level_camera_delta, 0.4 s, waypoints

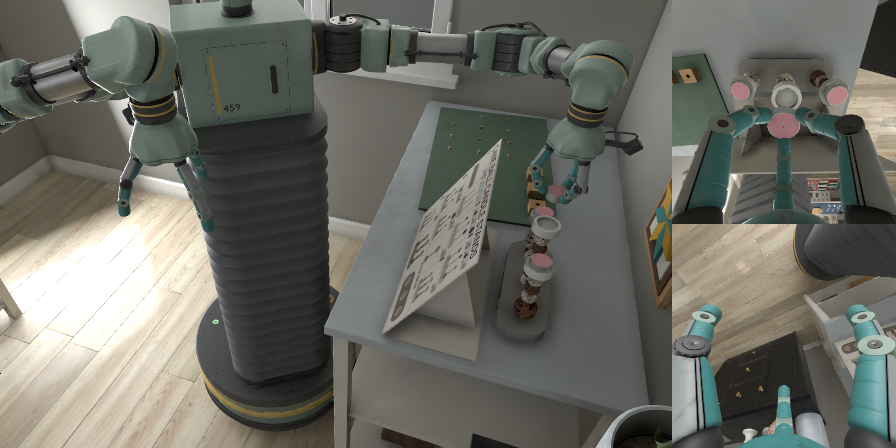R -252 487 637, 0 100 0, 97 0 26, 142, tips 0 -82 147, 71 41 147, -71 41 147. L 423 573 776, 0 100 0, 16 0 -99, 32, tips 0 23 146, 20 -12 146, -23 -13 146. Base. Camera 857, 0 65 76, 100 0 0

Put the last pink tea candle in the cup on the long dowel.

R500500501t500500500 L499507496500500500485t500494498i492504497m509505496 B500500500
